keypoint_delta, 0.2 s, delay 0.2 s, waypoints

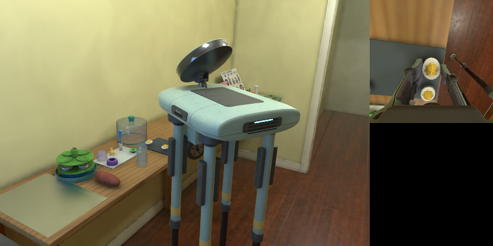R 1 713 1704, 0 100 0, 90 0 -44, 40. Base. Camera 755, 1 33 94, 100 -3 0

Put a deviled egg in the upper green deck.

R479421487504500498496500502 B499500500
